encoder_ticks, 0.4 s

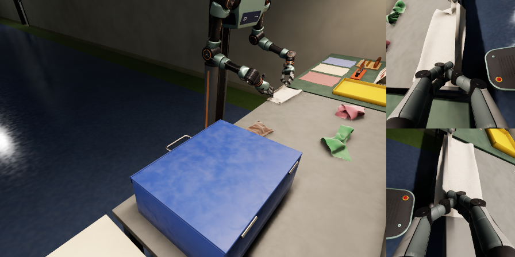R joints -20 -4 100 47 -67 -26, 364 -53 853, 29 71 -65, 91 0 41, 0, tips 0 4 141, 12 1 147, -12 5 148. L joints -19 22 95 73 -63 -27, 371 195 853, 29 -71 -65, -91 0 -41, 0, tips 0 -3 142, 12 -3 148, -12 0 147. Torso joints 849. Base. Camera 896 -1427 1458, -56 63 -54, 75 66 0
1821,2006,3189,2580,1283,1758,0,0,4,141,12,1,147,-12,5,148,1835,2301,3131,2882,1336,1736,0,0,-3,142,12,-3,148,-12,0,147,849,0,0,2048

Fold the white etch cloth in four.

1816,2006,3195,2580,1282,1759,20,0,-20,145,12,24,146,-12,20,146,1829,2306,3136,2886,1338,1737,20,0,22,145,12,-22,146,-12,-21,147,849,0,0,2048
